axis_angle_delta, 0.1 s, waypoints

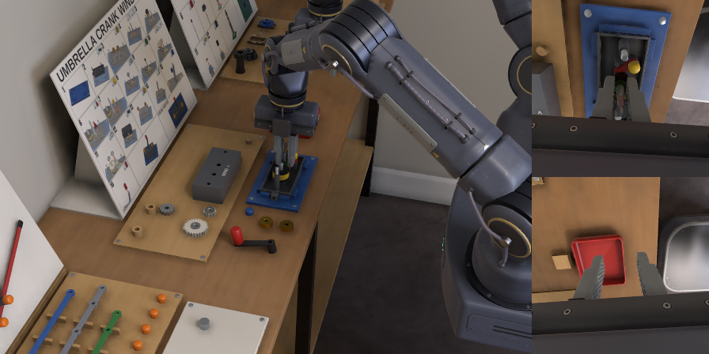R 493 -353 110, 0 0 -100, -100 -3 0, 38. L 500 -113 42, 0 0 -100, -100 -4 0, 13. Base. Camera 147 1218 1010, 23 -77 -59, -96 -29 1

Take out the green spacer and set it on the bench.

right position: -0.1 0.1 0.0
left position: 0.0 0.0 0.6; rotation: -0.82 -0.51 0.27 0.2; gripper: 0.7
base: 0.0 0.0 0.0
